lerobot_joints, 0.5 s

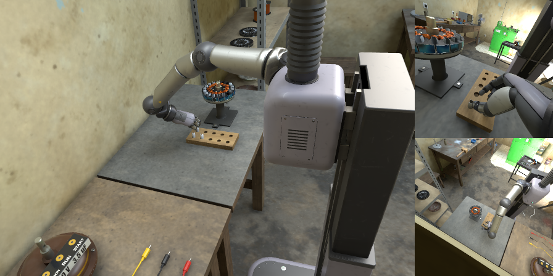R joints 96 18 19 55 133 92 32, 458 -319 867, -8 -55 -83, -99 13 0, 8, tips 13 25 104, 13 54 105, 5 37 62, -8 33 56. Torso joints 817. Base. Camera 27 624 1586, 30 -73 -61, -95 -30 -11
{"j1.pos": 96.4, "j2.pos": 17.6, "j3.pos": 19.2, "j4.pos": 54.8, "j5.pos": 133.4, "j6.pos": 92.2, "j7.pos": 32.3, "grip.pos": 10, "thumb_x.pos": 12.6, "thumb_y.pos": 24.8, "thumb_z.pos": 104.4, "index_x.pos": 12.8, "index_y.pos": 54.0, "index_z.pos": 105.3, "middle_x.pos": 5.2, "middle_y.pos": 36.6, "middle_z.pos": 61.9, "ring_x.pos": -7.9, "ring_y.pos": 33.2, "ring_z.pos": 55.9, "t1.pos": 816.5, "forward.pos": 0.0, "left.pos": 0.0, "turn_left.pos": 0.0}

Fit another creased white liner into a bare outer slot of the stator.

{"j1.pos": 94.7, "j2.pos": 17.5, "j3.pos": 19.1, "j4.pos": 52.9, "j5.pos": 133.1, "j6.pos": 91.7, "j7.pos": 31.7, "grip.pos": 10, "thumb_x.pos": 12.4, "thumb_y.pos": 24.9, "thumb_z.pos": 104.4, "index_x.pos": 12.5, "index_y.pos": 53.8, "index_z.pos": 105.3, "middle_x.pos": 5.2, "middle_y.pos": 35.9, "middle_z.pos": 61.5, "ring_x.pos": -7.9, "ring_y.pos": 33.3, "ring_z.pos": 56.1, "t1.pos": 816.4, "forward.pos": 0.1, "left.pos": 0.0, "turn_left.pos": 0.0}
